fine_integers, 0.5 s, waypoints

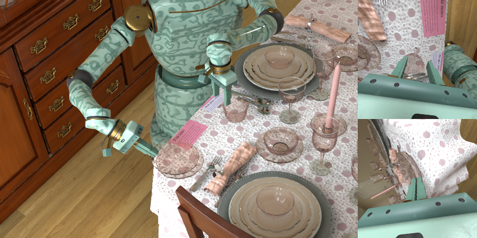R 680 -360 42, 46 66 -59, -34 -48 -81, 2. L 601 -88 116, 0 0 -100, -97 -25 -1, 50. Camera 1952 -614 1400, -70 19 -69, 34 94 -8
67980,-36016,4201,-21159,6675,-3397,194,60111,-8824,11565,-24825,19171,-32,5009

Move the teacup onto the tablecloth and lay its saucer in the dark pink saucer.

67910,-35987,3293,-21141,6673,-3416,0,56598,-6044,16504,-24820,19161,30,5009
